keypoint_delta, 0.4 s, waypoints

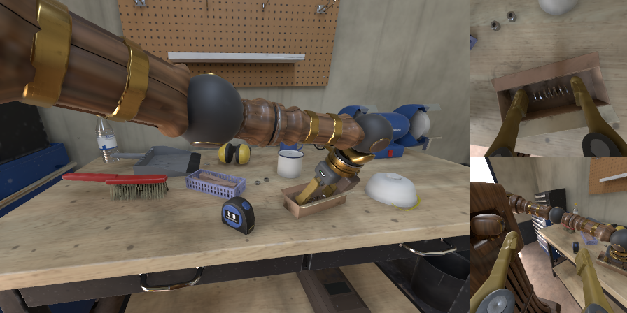R 268 -4 95, -94 7 35, 34 41 85, 100. L 207 267 433, -18 89 42, 92 0 40, 76. Camera 293, 0 34 94, 100 1 0

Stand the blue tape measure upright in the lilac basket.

R500500500500500500500500500 L501498500
